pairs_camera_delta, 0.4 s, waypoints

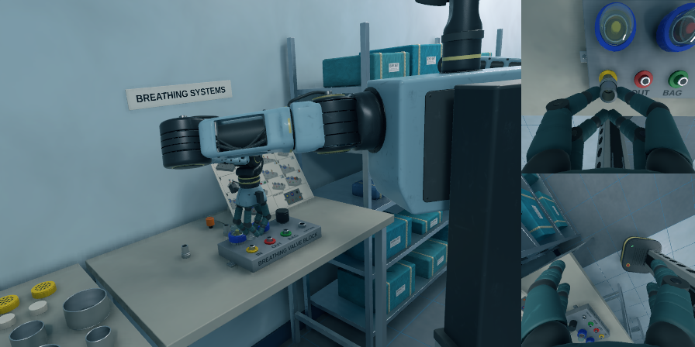R 566 -100 1095, 9 96 25, 26 22 -94, 112, tips 19 -66 131, 19 66 131, -19 66 131, -19 -66 131. L -18 162 1034, 9 96 25, 75 -23 62, 16, tips 19 16 130, 19 -16 131, -19 -5 130, -19 6 130. Base. Camera 525, -9 -96 -25

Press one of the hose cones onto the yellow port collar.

R: position x=+0 y=+0 z=+0 rotation rx=+0.1 ry=+0.0 rz=+0.0 index index_x=+0 index_y=+0 index_z=+0 | L: position x=+0 y=+19 z=+2 grip=-14 thumb thumb_x=+0 thumb_y=-7 thumb_z=-2 index index_x=+0 index_y=+13 index_z=-5 middle middle_x=+0 middle_y=+11 middle_z=-5 ring ring_x=+0 ring_y=-11 ring_z=-5
